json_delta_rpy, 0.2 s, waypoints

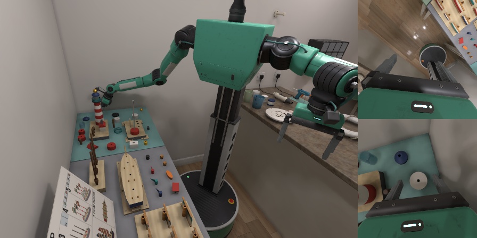R 276 -872 49, 43 -34 -84, -62 -78 0, 82. L 443 420 451, 0 0 -100, 0 -100 0, 110. Base. Camera 1039 357 782, -73 -47 -50, -57 82 7

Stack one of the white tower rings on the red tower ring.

{"right": {"position": {"x": 1.4, "y": -2.6, "z": -11.1}, "grip": 0.66}, "left": {"position": {"x": -0.1, "y": -0.2, "z": 0.1}, "rotation": {"roll": 0.0, "pitch": -0.1, "yaw": 0.0}}}
